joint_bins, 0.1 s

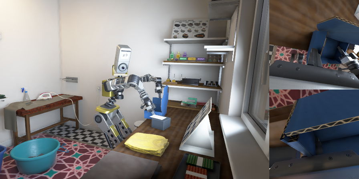R joints 108 21 -128 118 -126 60 -71, 448 -74 25, 52 2 -85, -4 100 0, 9. L joints 102 68 -97 122 -83 67 -119, 411 201 135, 23 -34 -91, 9 -93 37, 0. Torso joints 299. Base. Camera 833 -1524 507, -38 91 -16, 92 39 3

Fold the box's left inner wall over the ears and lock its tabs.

128 128 128 128 128 128 128 0 126 120 127 128 121 124 128 58 128 128 128 128
